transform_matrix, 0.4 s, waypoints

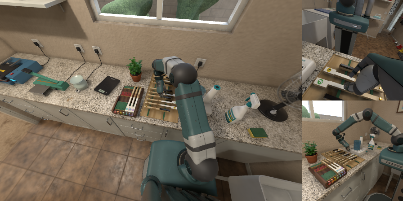R 502 162 121, 6 -44 -90, -97 17 -15, 9, tips 15 30 125, 15 64 126, 6 43 74. Base. Head 10 56. Camera 10 186 757, 55 10 -83, 17 -98 0
matrix: -0.222 -0.973 0.060 0.502 -0.883 0.174 -0.435 0.162 0.413 -0.150 -0.898 0.121; gripper: 0.009; thumb: 0.015 0.030 0.125; index: 0.015 0.064 0.126; middle: 0.006 0.043 0.074
base: 0.000 0.000 0.000
head: 0.175 0.977

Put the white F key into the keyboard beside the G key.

matrix: -0.028 -1.000 -0.010 0.500 -0.932 0.029 -0.362 0.164 0.362 -0.001 -0.932 0.049; gripper: 0.008; thumb: 0.015 0.029 0.125; index: 0.015 0.063 0.126
